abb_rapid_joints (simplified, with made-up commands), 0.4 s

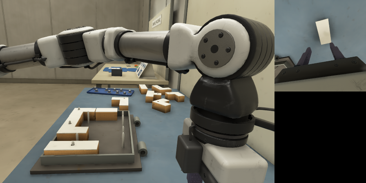R joints -3 103 98 61 75 90 -58, 816 -303 92, -1 0 -100, 2 -100 0, 63. Torso joints 606. Base. Camera 699 -495 316, 8 96 -25, 100 -8 3
MoveAbsJ [-2.6,102.5,97.7,60.6,75.0,89.9,-58.4], v10, fine, tool0;
g_MoveTo 62.9;
Set_torso [605.8];
Set_base [0.0,0.0,0.0];

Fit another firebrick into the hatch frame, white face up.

MoveAbsJ [4.5,100.8,98.9,48.2,76.2,90.9,-53.2], v150, fine, tool0;
Set_base [0.0,0.1,0.0];
